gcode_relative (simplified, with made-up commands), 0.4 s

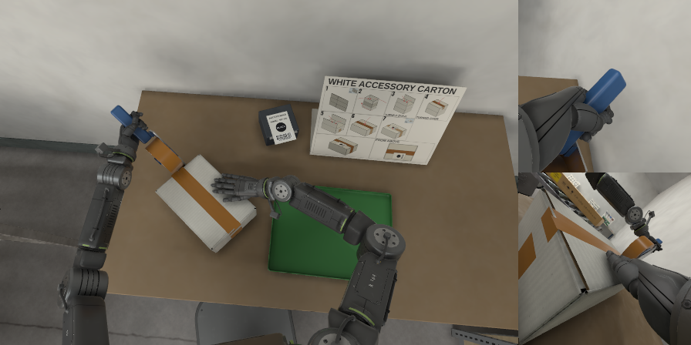R 511 -78 63, 16 31 -94, 27 90 34, 25, tips 46 87 62, 23 121 81, 4 129 85, -15 123 80, -33 104 70. L 751 157 243, 61 -77 20, -74 -45 50, 0, tips 29 -56 84, 18 -38 97, 4 -24 69, -8 -22 70, -18 -30 72. Base. Camera 237 -105 1066, 32 -5 -95, -17 -99 0

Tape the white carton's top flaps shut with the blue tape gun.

T1 G91 G1 X0.0 Y0.0 Z0.0 A0.0 B0.0 C0.0 S9.6
T1 M100 (middle) -0.8 -0.4 1.0
T2 G91 G1 X-19.0 Y-15.6 Z17.0 A4.6 B-6.2 C-0.5 S0.0
